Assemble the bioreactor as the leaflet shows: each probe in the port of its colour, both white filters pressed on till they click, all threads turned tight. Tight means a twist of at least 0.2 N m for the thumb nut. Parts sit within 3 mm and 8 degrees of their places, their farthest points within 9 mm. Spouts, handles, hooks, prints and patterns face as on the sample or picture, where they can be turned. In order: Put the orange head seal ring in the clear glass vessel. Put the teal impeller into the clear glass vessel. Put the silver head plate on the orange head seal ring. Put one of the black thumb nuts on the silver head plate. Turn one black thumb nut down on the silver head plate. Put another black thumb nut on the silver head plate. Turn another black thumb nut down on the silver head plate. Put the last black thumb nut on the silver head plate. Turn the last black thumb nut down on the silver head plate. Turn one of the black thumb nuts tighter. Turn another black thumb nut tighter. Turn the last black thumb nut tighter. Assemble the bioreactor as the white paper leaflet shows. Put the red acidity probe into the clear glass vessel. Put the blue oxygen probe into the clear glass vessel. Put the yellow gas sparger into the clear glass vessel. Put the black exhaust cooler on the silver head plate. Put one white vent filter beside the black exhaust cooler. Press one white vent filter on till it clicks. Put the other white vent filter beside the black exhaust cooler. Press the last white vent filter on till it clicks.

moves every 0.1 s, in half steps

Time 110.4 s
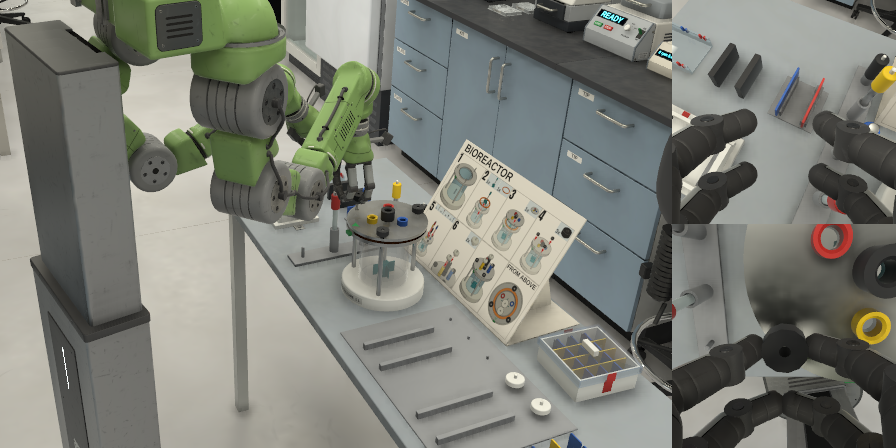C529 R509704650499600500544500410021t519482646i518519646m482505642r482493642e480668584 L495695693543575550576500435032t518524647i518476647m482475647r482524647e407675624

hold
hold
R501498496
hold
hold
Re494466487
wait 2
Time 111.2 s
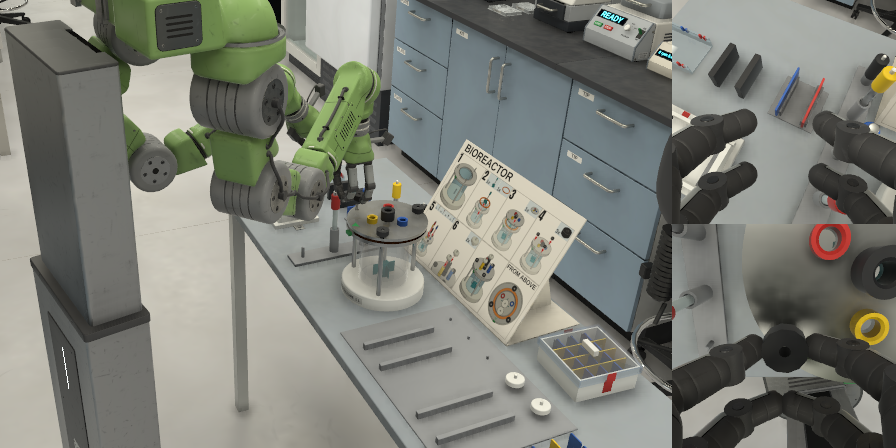C529 R509704649499600500544500410021t519482646i518519646m482505642r482493642e480668584 L495695693543575550576500435032t518524647i518476647m482475647r482524647e407675624

R496506499
R494514500
R494518498
R498516499
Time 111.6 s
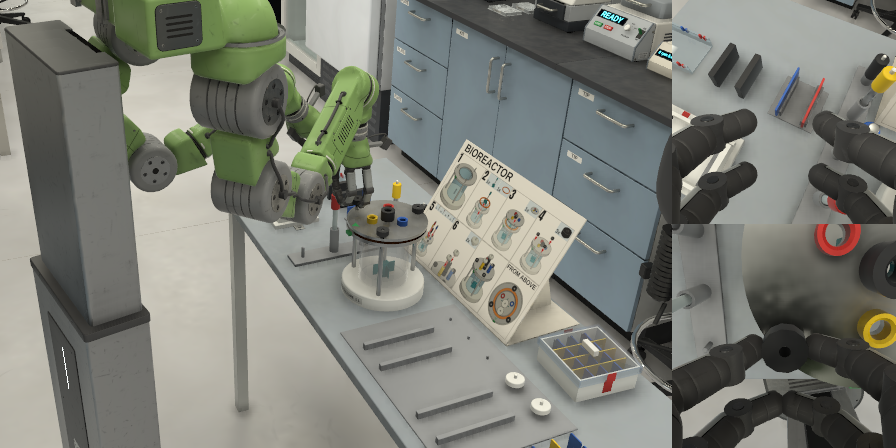C529 R509707650499600500544500410021t519482646i518519646m482505642r482493642e480670583 L495695693543576550576500435032t518524647i518476647m482475647r482524647e407675624

R498514499
R499512497500504500500
R497508501500522500500
R498502506501546498500
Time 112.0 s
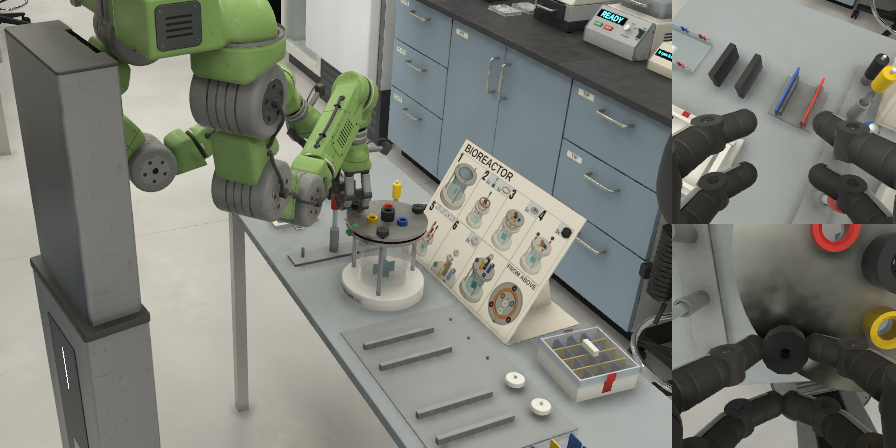C529 R508709650500600500533500406021t518483646i518520646m482505642r482493642e479671583 L495695693543575550576500435032t518524647i518476647m482475647r482524647e407675624

R499500510501576498500
R500500513500602500500
R503500516502614501500
R507500515502616501500
